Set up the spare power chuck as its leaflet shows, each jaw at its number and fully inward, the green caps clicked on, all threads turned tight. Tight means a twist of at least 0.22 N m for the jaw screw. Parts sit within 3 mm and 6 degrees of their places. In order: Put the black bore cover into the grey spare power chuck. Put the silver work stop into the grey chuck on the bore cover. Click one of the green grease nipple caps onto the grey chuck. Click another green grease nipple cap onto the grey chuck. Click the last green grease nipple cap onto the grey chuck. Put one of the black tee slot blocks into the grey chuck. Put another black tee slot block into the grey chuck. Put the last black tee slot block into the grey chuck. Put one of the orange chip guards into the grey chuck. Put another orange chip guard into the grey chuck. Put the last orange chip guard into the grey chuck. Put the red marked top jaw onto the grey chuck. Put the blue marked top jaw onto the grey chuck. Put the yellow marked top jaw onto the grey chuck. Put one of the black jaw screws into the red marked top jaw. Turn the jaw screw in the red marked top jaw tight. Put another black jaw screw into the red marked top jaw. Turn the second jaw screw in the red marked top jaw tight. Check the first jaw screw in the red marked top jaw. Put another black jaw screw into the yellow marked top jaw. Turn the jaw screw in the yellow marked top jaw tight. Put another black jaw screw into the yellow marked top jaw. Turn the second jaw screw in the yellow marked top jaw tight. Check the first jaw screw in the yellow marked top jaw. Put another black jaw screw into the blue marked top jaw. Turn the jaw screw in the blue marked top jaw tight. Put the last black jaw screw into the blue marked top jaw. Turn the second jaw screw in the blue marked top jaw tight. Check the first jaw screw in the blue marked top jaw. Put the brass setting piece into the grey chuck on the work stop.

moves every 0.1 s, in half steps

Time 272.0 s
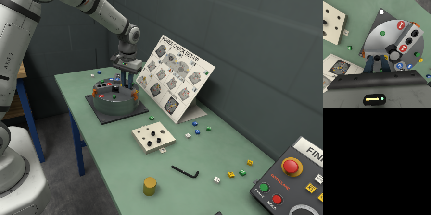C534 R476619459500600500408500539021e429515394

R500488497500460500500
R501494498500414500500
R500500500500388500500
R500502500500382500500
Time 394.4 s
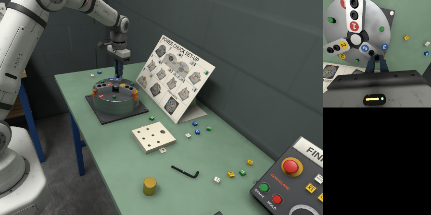C534 R463619486500600500434500575013e426523409

R498500499499616502500
R498500499499618502500
R498500499500618500500
R497500500502618501500
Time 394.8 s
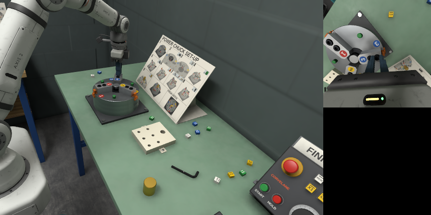C534 R463619486500600500516500599013e426523410

R497500500502618501500
R499500502502620501500
R499500502502620501500
R499500502502618501500
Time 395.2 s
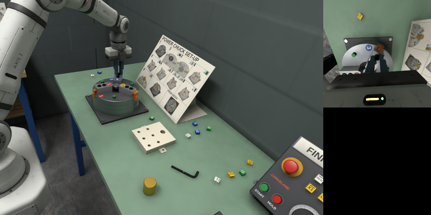C534 R463619486500600500587500549013e426523409

R499500502502618501500
R500500503502618501500
R500500503502618501500
R500500503502620501500
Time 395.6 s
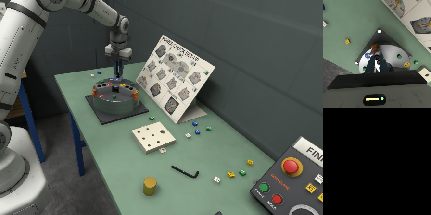C534 R463619486500600500593500463013e426523409

R500500503502620501500
R502500501500618500500
R502500501501618498500
R502502501503614500500
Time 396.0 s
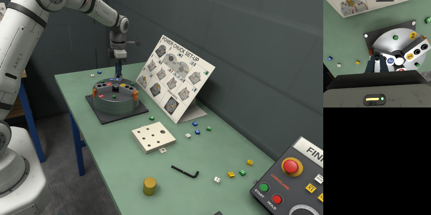C534 R463619486500600499530499405013e426523410

R503502500503588500500
R503502500503558500500
R503502500500542500500
R503502500500540500500
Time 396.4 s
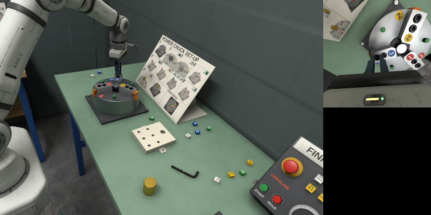C534 R463619486500600500479500402013e426523410

R503502500501540498500
R503502500501544498500
R503502500502572501500
R503502500502602501500
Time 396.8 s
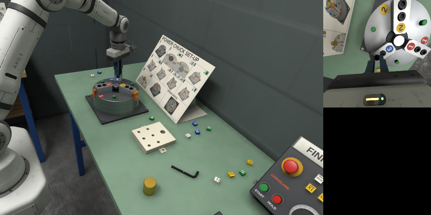C534 R463619486500600500443499418013e426523410

R503502500501616498500
R501502498501614498500
R501502498500586500500
R501502498500556500500
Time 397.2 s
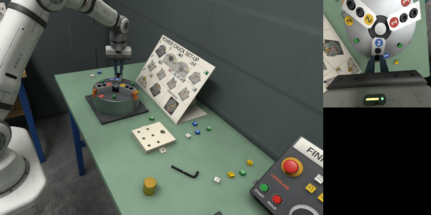C534 R463620486500600500402500482013e426523410

R501502498500542500500
R501502498500540500500
R501502498500540500500
R501502498500536500500
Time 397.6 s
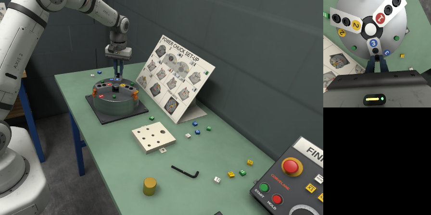C534 R463620486500600500401500513013e426523410

R500502497500522500500
hold
hold
R500500500500500500500
hold
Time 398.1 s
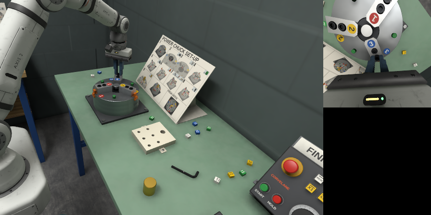C534 R463620486500600500403500523013e426523410

hold
hold
R500500500500500500510
R500500500500500500508
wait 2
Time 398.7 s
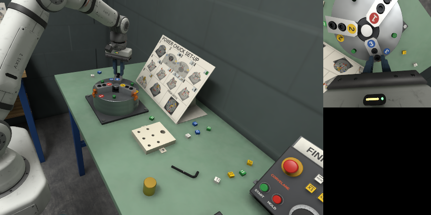C534 R463620486500600500403500523021e426523410

hold
R500494497
R500488497500496500500
R501488498500460500500
R500496500500418500500
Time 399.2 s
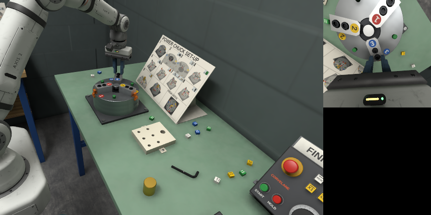C534 R463618486500600500401500511021e426523409

R500500500500396500500
R500500500500390500500
R500498500500388500500
R500500500498388499479
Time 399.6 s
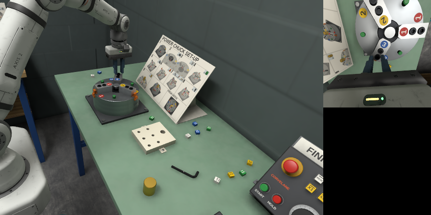C534 R463618486500600500423500436021e426523409

R500500500500390500500
R498500499500390500500
R500500500500388500500
R499500502500388500500
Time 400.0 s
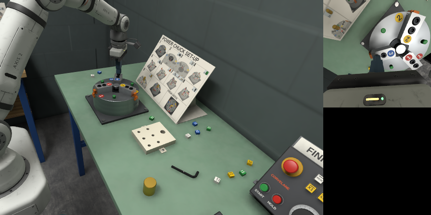C534 R463618486500600500496500400000e426523409

R500500500500390500500
R500500497500390500500
R498498499500388500500
R500498500500388500500
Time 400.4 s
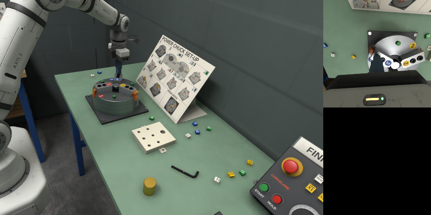C534 R463618486500600500571500430000e426523409

R500500500501390498500
R500500500501390498500
R500498500498388499500
R500500500498388499500
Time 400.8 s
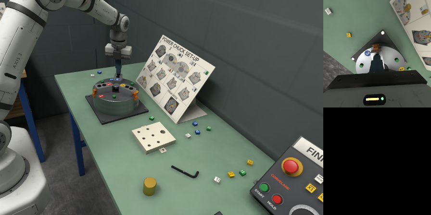C534 R463618486500600500600500506000e426523409

R500500500500390500500
R500500500500390500500
R500498500500388500500
R500500500500388500500
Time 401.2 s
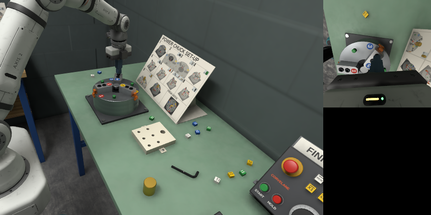C534 R463618486500600500562500578000e426523409

R500500500500390500500
R500500500501390498500
R498500499501390498500
R498500499498388499500
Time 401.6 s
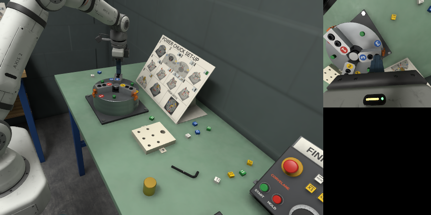C534 R463618486500600500485500599000e426523409

R500498500498388499500
R500500500500392500500
R500508500500428500500
R500520500
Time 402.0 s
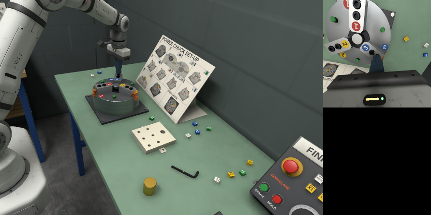C534 R463618486500600500423500564000e426523409

R500520500500532500500
R500520500499582502500
R500520500499606502500
R500520500500612500500
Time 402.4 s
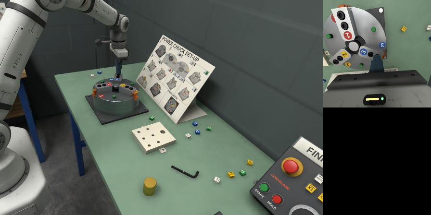C534 R463618486500600500460500592000e426523410

R500520500500614500500
R500520500499614502500
R500520500499614502500
R500520500499614502500
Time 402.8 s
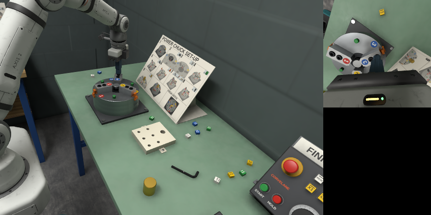C534 R463618486500600500541500591000e426523409

R502520501499614502500
R502520501499614502500
R502520501500612500500
R502520501500612500500
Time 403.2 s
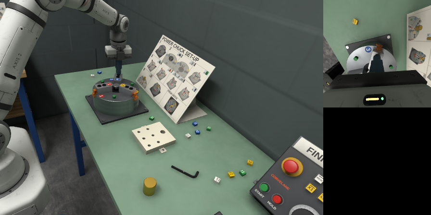C534 R463618486500600500595500531000e426523409

R502520501499614502500
R502520501499614502500
R502520501500614500500
R502520501500614500500
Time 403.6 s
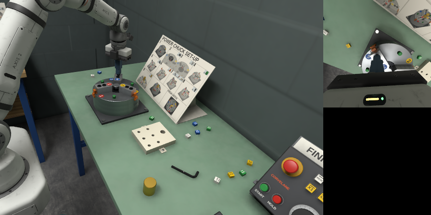C534 R463619486500600500587500451000e426523409

R502520501500614503500
R502520501500614503500
R502520501500614500500
R500520500500614500500
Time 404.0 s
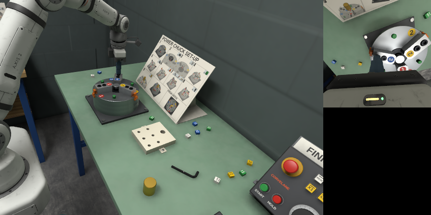C534 R463619486500600501522501402000e426523409

R501520498499612502500
R501520498499612502500
R500520500499614502500
R500520500499614502500
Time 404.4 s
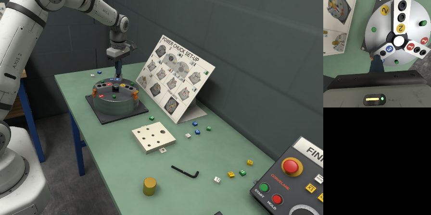C534 R463619486500600501442501418000e426523409

R500520500499614502500
R500520500500610500500
R500520500500576500500
R500520500499532502500
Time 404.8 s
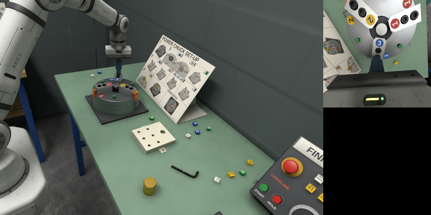C534 R463619486501600501403501477000e426523409

hold
hold
R500520500499548502500
R500520500499588502500
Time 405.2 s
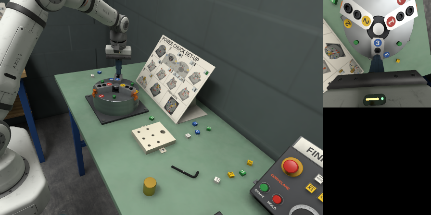C534 R463619486500600500400500493000e426523409

R500520500500566500500
hold
R500520500499506502500
hold
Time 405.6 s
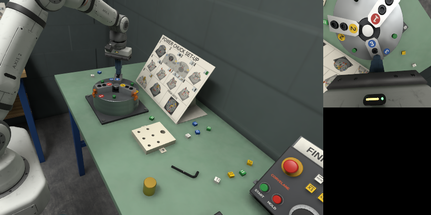C534 R463619486500600501402500521000e426523409

hold
R500508500
R500498500498494499500
R500496500498456499500
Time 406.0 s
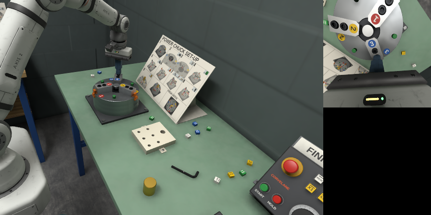C534 R463619486500600500402500519000e426523409

R500496500500414500500
R500498500500394500500
R500500500500390500500
R500500500500388500500
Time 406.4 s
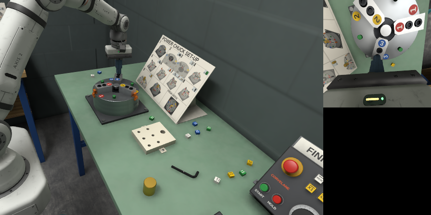C534 R463618486500600500414500450000e426523409

R500500500500388500500
R500500500500390500500
R498500499500390500500
R498500499500388500500
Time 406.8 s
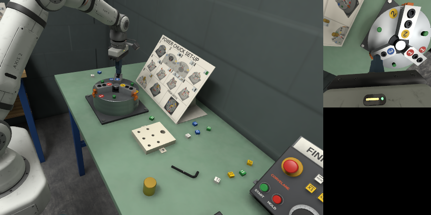C534 R463618486500600500480500402000e426523409

R500500500500388500500
R500500500498390499500
R500500500498390499500
R500500500500388500500
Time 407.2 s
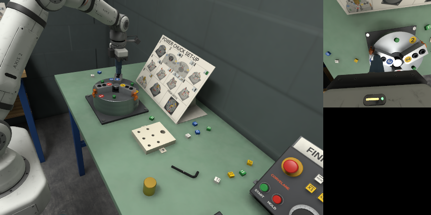C534 R463618486500600500559500419000e426523409

R500500500500388500500
R500500500500390500500
R500500500500390500500
R501500498500390500500
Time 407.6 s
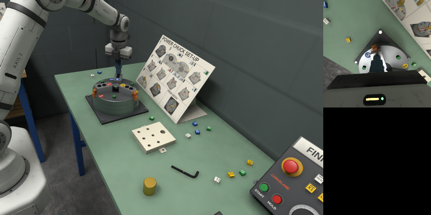C534 R463618486500600500599500489000e426523409

R500500500500390500500
R498500499498388499500
R498500499500388497500
R500500500500390500500
